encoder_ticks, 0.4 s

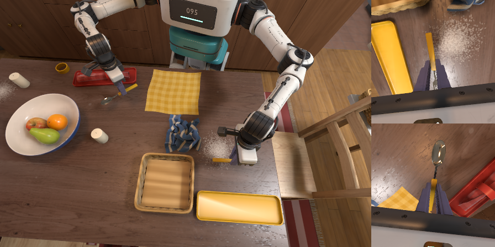R joints 82 44 -72 99 86 -103 86, 477 -223 80, 0 0 -100, -55 -83 0, 14. L joints 95 39 -89 60 87 -89 -53, 620 347 86, 12 4 -99, -95 -29 -12, 15. Torso joints 233. Base. Camera 837 214 754, -41 -13 -90, -34 94 2
2986,2551,1225,3169,3028,875,3031,14,3124,2496,1030,2727,3038,1035,1447,15,233,0,0,2048

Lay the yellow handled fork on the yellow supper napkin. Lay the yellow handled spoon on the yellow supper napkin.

3005,2533,1215,3190,3049,874,2892,9,3139,2531,1037,2805,3062,991,1490,9,232,0,0,2048
